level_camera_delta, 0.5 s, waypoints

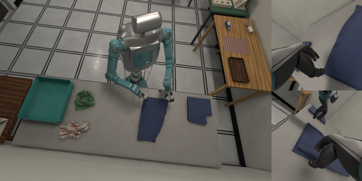R 154 1287 445, 0 100 -1, 92 0 -39, 45, tips 15 17 124, 21 77 125, 4 77 125. L 427 1286 446, 0 100 0, -68 0 73, 40, tips 15 -19 124, 21 -75 125, 4 -75 125. Base. Camera 2195, 6 92 38, 100 -6 0

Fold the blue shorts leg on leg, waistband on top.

R535521531500491499508t500495500i500504500m500505500 L514521506500457500506t500503500i500497500m500498500
